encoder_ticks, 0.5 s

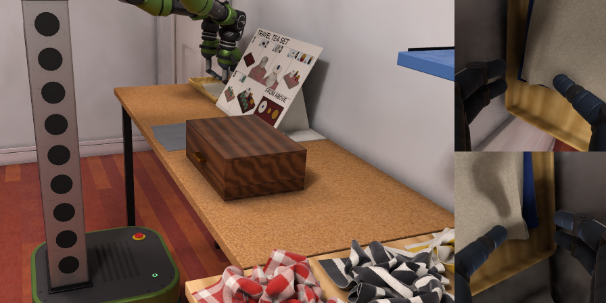R joints -38 29 42 9 -76 34, 549 122 838, 51 7 -86, 86 -2 51, 47, tips 0 -33 146, 12 31 147, -12 31 147. L joints 13 8 73 1 -91 -14, 549 299 839, 51 -6 -86, -86 -2 -51, 47, tips 0 32 145, 12 -31 147, -12 -31 147. Torso joints 781. Base. Camera -164 -1586 1263, 34 87 -35, 94 -35 3
1613,2377,2528,2148,1182,2436,47,0,-33,146,12,31,147,-12,31,147,2191,2141,2879,2064,1015,1894,47,0,32,145,12,-31,147,-12,-31,147,781,0,0,2048

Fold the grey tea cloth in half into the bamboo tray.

1607,2339,2618,2147,1131,2451,52,0,-35,146,12,34,147,-12,34,147,2195,2118,2936,2063,981,1892,52,0,35,145,12,-34,147,-12,-34,147,781,0,0,2048
